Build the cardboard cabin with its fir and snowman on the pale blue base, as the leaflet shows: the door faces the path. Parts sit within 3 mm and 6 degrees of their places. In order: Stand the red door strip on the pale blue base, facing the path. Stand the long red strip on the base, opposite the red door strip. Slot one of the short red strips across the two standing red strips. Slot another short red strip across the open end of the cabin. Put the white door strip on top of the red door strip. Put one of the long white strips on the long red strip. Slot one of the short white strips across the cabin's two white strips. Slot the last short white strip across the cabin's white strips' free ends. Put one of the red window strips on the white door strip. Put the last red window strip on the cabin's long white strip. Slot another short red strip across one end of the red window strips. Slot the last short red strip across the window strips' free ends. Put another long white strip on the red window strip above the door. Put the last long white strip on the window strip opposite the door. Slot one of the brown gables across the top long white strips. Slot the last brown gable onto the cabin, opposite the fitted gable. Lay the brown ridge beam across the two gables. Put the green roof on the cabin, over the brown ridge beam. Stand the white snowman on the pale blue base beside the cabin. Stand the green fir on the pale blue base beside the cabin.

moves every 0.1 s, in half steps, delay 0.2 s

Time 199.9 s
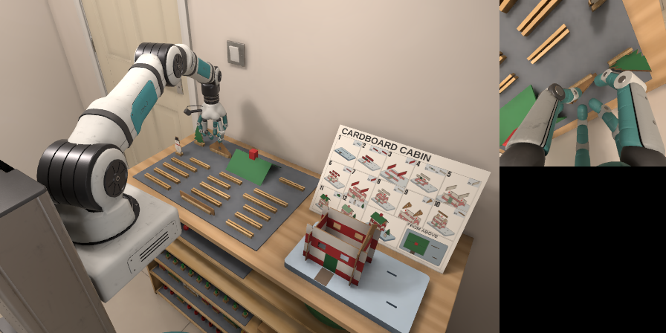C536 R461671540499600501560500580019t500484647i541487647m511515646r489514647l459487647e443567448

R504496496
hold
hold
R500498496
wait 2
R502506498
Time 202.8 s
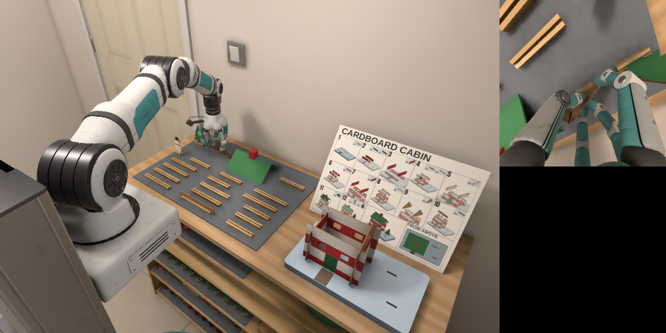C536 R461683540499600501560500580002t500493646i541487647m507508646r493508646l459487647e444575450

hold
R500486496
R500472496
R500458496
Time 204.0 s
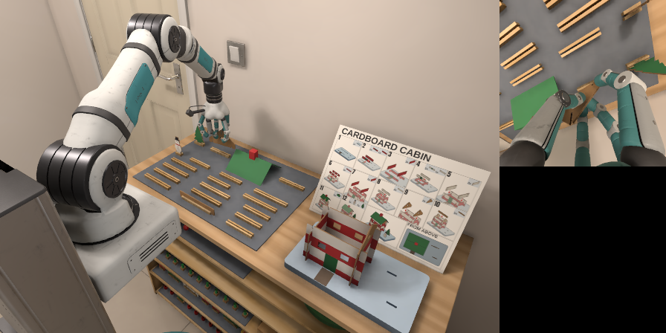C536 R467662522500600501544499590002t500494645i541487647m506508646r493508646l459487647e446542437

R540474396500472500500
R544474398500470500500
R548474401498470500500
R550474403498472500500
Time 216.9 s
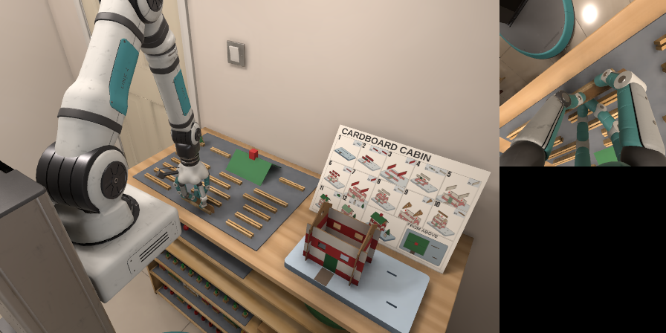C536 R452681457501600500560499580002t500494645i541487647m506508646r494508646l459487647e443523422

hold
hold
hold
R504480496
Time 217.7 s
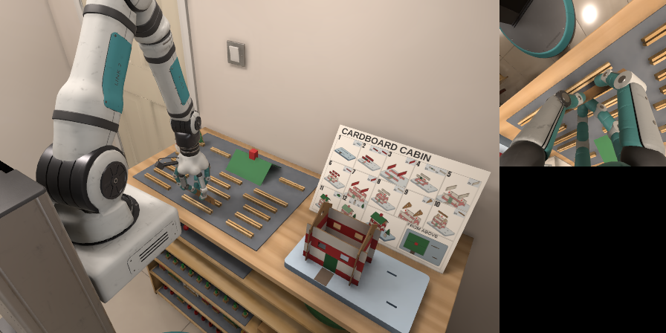C536 R455671455501600500561499580002t500494645i541487647m506508646r494508646l459487647e442516413

R579446454
R587452449
R589456449498500500500
R591458449
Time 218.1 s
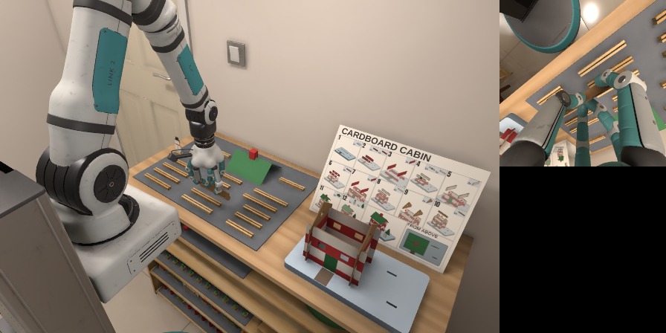C536 R471659446500600501561499580002t500494645i541487647m506508646r494508646l459487647e446509400

R591458447
R591458447
R591456449
R591458449
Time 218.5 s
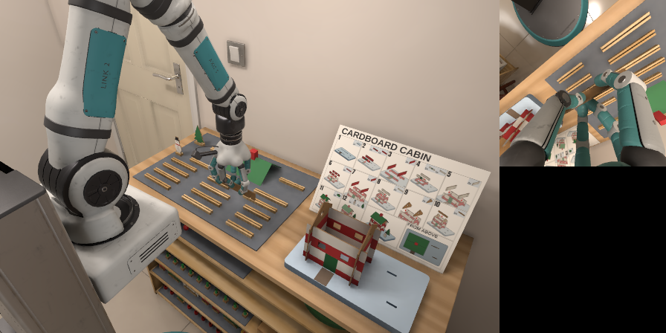C536 R491650435500600500561500580002t500494645i541487647m506508646r494508646l459487647e450506389

R593458449
R593458447
R591458447
R591458449
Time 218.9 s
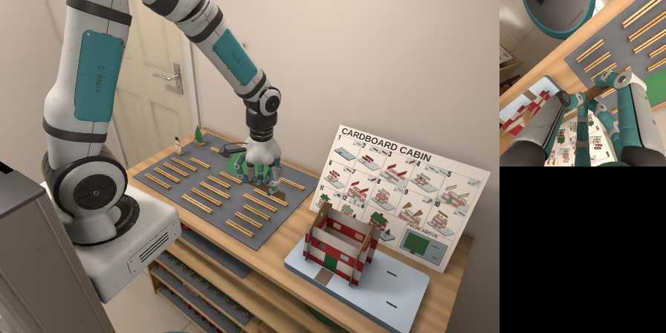C536 R511641424500600500561500580002t500494645i541487647m506508646r494508646l459487647e454505383

R591458449
R589458449
R589458449
R589460449
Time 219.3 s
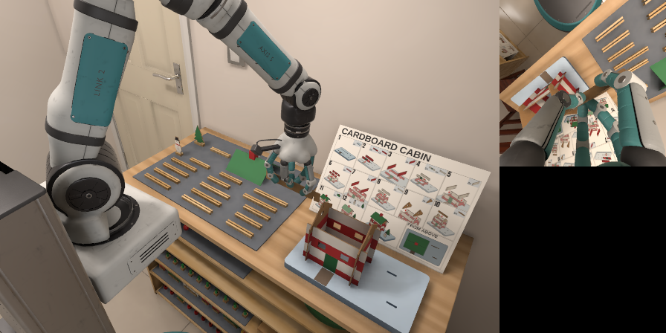C536 R531632413500600500560500580002t500494645i541487647m506508646r494508646l459487647e459506379

R589464449
R589488449
R583514451
R556538467
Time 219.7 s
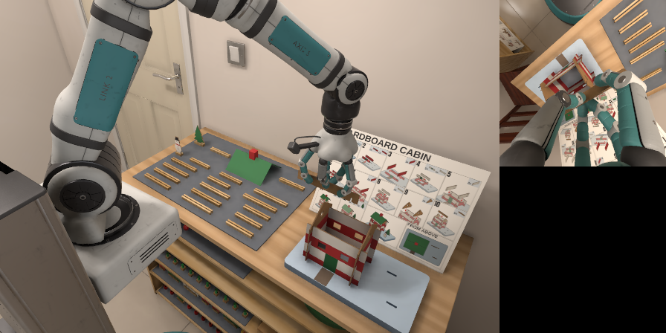C536 R552625402500600500561500580002t500494645i541487647m506508646r494508646l459487647e468510376

R527548483
R506542494
R500526498
hold
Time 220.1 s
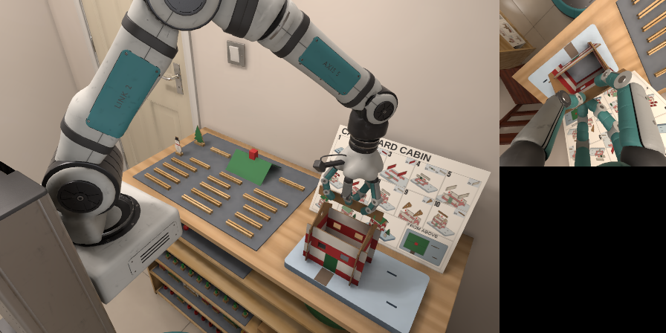C536 R560634398500600500561500580002t500494645i541487647m506508646r494508646l459487647e477516376

R498502500
R498498500
hold
hold
hold
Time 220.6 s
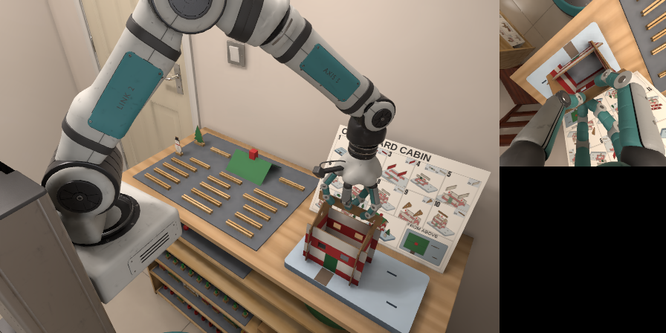C536 R560636398500600500561500580002t500494645i541487647m506508646r494508646l459487647e478517377

R496498500
R494498500
hold
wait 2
R498500498
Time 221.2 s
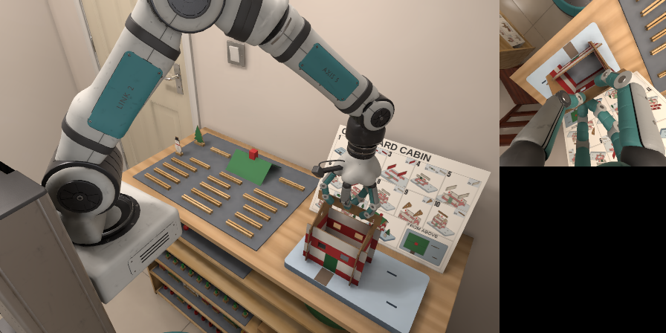C536 R560636398500600500561500580002t500494645i541487647m506508646r494508646l459487647e478516377

R498504496
R498508496500500498500
R496510498
R496512500
R498514500
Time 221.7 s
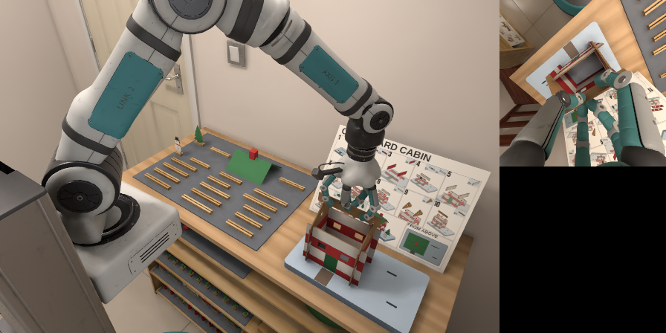C536 R560638398501600500561500580002t500494645i541487647m506508646r494508646l459487647e478517377

R498514498
R498510498
hold
hold
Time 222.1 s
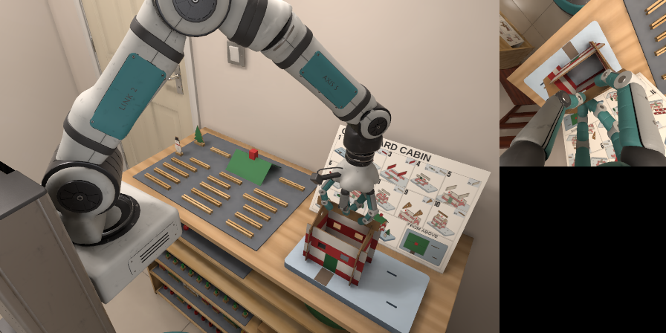C536 R560641398501600500561500580002t500494645i541487647m506508646r494508646l459487647e480518377

hold
R498508500
R498516500502500500500
R498516500
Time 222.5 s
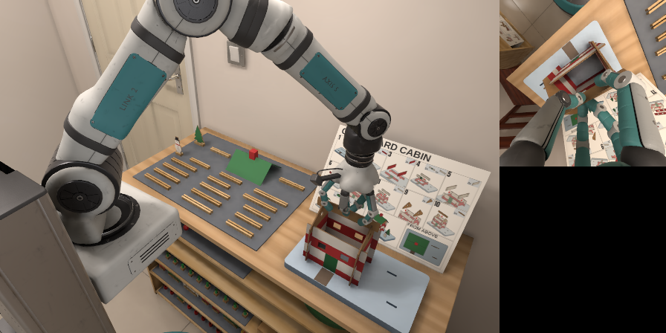C536 R560642398501600500561500580002t500494645i541487647m506508646r494508646l459487647e480518377

R498512498
hold
hold
hold
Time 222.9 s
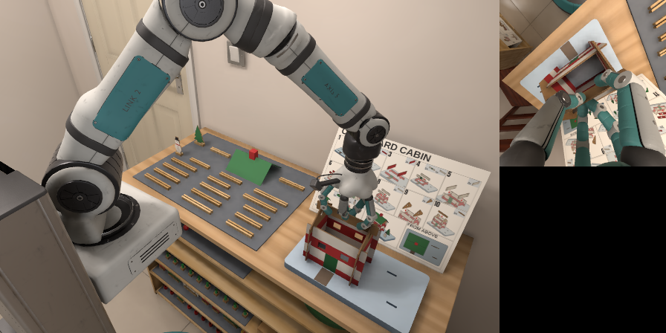C536 R560645398501600500561499580002t500494645i541487647m506508646r494508646l459487647e482519377

Rt500492500m503505500r497505500
R498500500
Rt500492500m503505500r497505500
Rt500492499m503505500r497505500
Rt500491500m504505500r496505500
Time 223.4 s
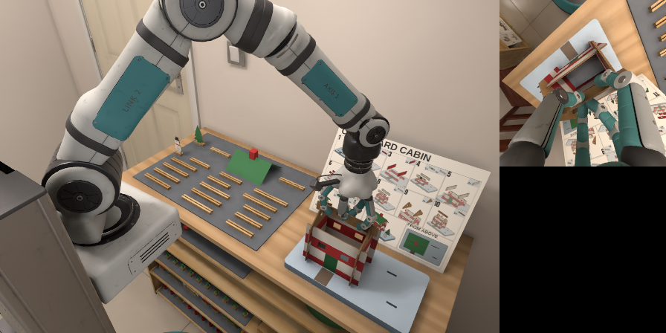C536 R560645398501600500561499580011t500488645i541487647m508511645r492511645l459487647e482520378

Rt500488502m504505500r496505500
Rt500491502m504505500r496505500
Rm504506500r496506500
Rm505507501r495506501
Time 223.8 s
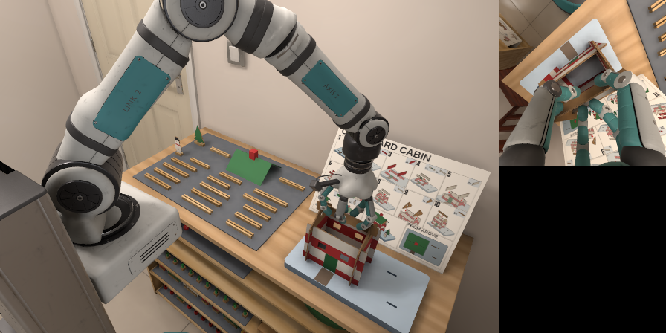C536 R560645398501600500561499580027t500477646i541487647m512517645r488517645l459487647e482520378

Rm505507502r495507502
hold
Rm502503501
R498494498r499502500
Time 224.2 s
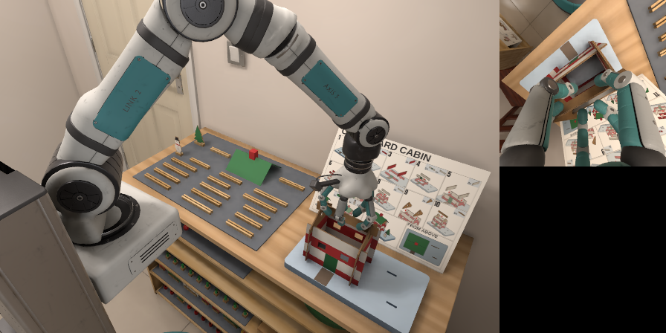C536 R560645398501600500561499580041t500473647i541487647m518524646r483524646l459487647e482520378

R498478498
R496460502
R491442510
R485434525
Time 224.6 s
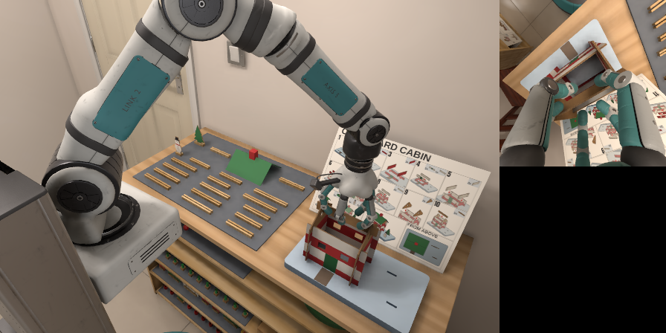C536 R560642398501600501561499580044t500473647i541487647m519526647r481526647l459487647e480518377

R471448552
R455472580
R449500591
R449518593
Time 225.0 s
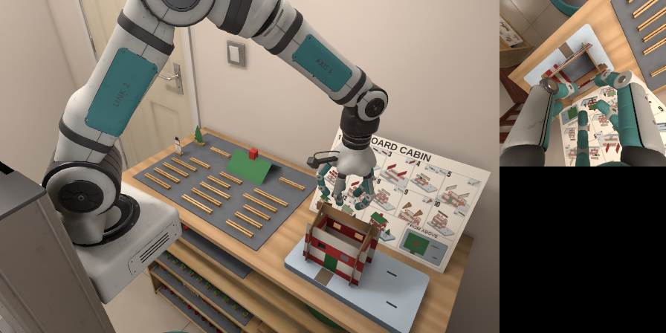C536 R555631406501600500561499580045t500473647i541487647m519526647r481526647l459487647e472513380

R451528593
R451530593
R451530591
R451530591
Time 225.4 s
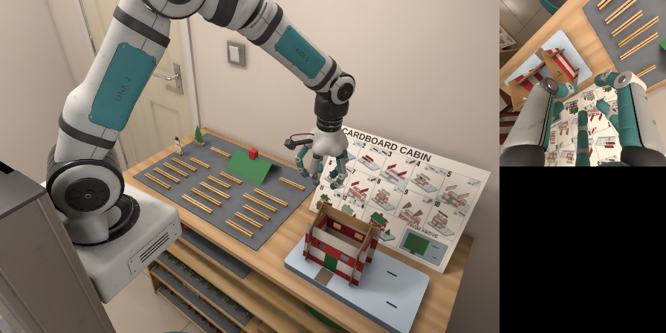C536 R544635428501600500561500580045t500473647i541487647m519526647r481526647l459487647e470515389

R451528591
R451528591
R451530591
R451530591
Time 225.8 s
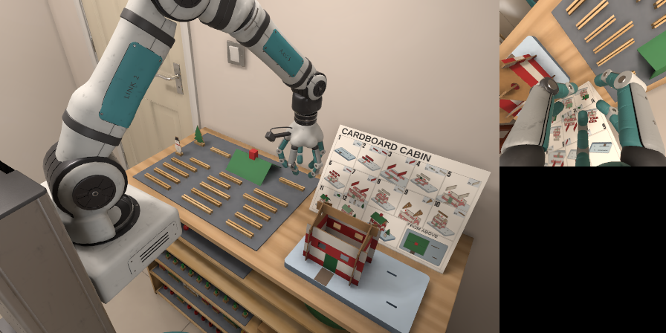C536 R534642448501600500561500580045t500473647i541487647m519526647r481526647l459487647e469518399

R451530591
R451530591
R451528591
R451528591
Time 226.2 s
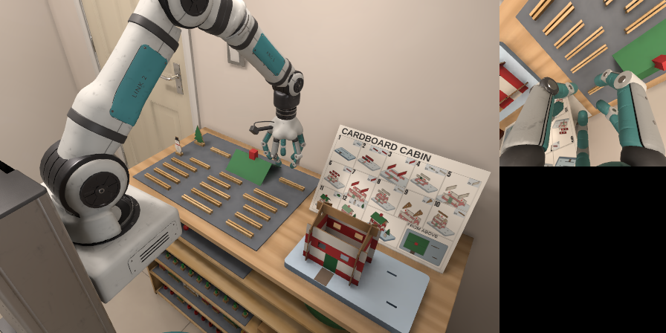C536 R523649469501600500561500580045t500473647i541487647m519526647r481526647l459487647e468525411

R451530591500500502500
R453530592
R453532592
R455532588
